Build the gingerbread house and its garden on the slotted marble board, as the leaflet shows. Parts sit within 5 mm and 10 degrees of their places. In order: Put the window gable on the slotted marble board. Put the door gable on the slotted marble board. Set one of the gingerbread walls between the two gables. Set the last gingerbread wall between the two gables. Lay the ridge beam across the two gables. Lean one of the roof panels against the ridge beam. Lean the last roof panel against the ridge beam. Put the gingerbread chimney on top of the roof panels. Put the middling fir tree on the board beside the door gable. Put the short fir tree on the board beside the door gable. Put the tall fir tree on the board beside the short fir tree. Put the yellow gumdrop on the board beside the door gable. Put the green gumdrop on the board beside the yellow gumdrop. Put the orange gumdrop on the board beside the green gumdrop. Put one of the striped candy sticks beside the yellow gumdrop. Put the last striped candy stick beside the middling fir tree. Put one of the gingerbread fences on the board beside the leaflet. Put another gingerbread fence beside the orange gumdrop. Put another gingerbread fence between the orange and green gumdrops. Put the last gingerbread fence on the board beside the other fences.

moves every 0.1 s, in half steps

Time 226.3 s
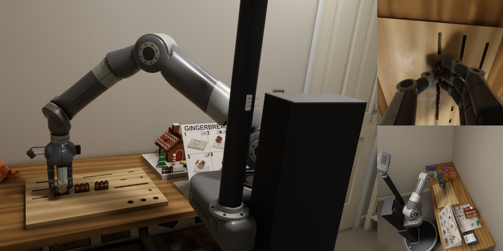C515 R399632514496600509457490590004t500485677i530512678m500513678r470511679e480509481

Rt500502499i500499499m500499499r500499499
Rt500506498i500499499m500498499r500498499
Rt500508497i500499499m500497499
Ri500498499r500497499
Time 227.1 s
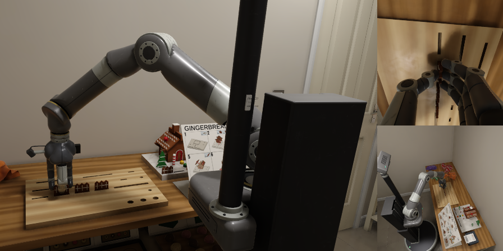C515 R399630514496600509457490590003t500486676i530511678m500513678r470511679e480508481

R500462500
R502460501
R502456501
R506454505
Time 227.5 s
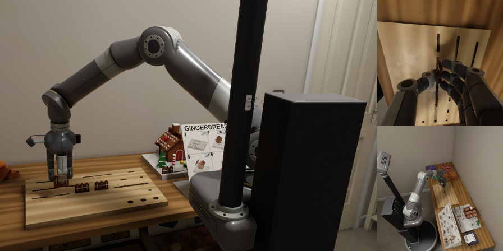C515 R399620514496600509457490590003t500486676i530511678m500513678r470511679e483504480

R518454517
R532458535500500500500
R551464557
R568468573500498500500
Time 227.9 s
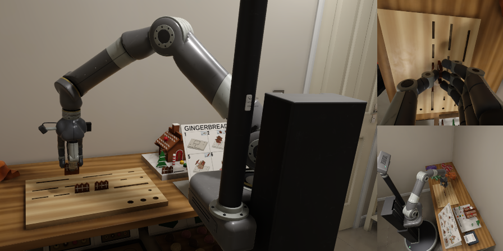C515 R406612521495599509457490590003t500486676i530511678m500513678r470511679e490497482

R580470585
R585472588
R588472587
R589472583503500499500
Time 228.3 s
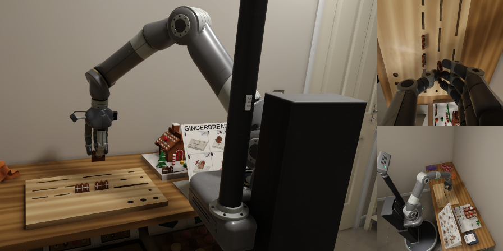C515 R427605543495599510456489589003t500486676i530511678m500513678r470511679e502490489

R594472577
R599472572
R603472568500498500500
R607474563e553474505
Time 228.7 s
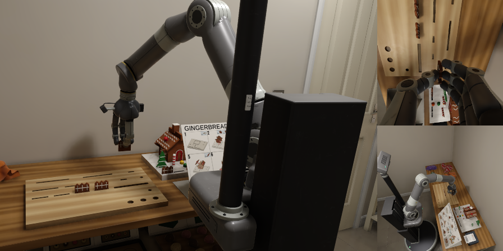C515 R449599558494599511455488589003t500486676i530511678m500513678r470511679e514483492

R610474558
R611474551
R612476548
R614480544
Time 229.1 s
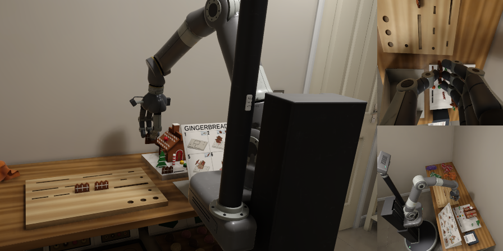C515 R474594570494599511455488588003t500486676i530511678m500513678r470511679e527478492

R607494541501500498500
R593510537501498498500
R579530530
R565548526
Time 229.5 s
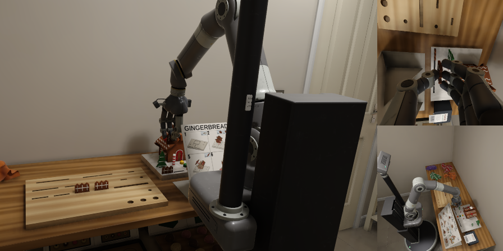C515 R494598577494599511454488588003t500486676i530511678m500513678r470511679e534476494

R551572519
R538588513
R524594509
R514586504502500501500
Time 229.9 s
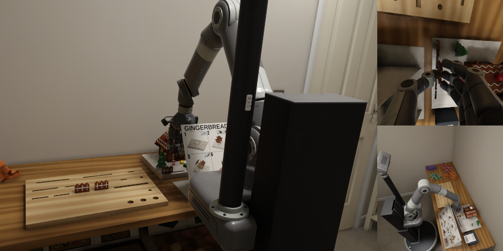C515 R501617580495599510454488588003t500486676i530511678m500513678r470511679e532481503

R506566501
R500542500
R500520500
hold
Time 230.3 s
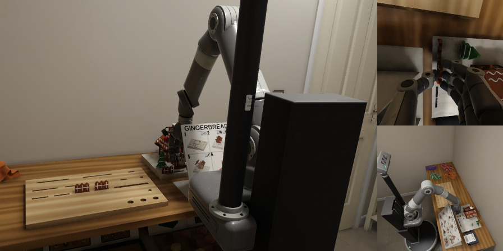C515 R502625580494599511454488588003t500486676i530511678m500513678r470511679e530485509

hold
hold
hold
R498504499502500501500
R499510497
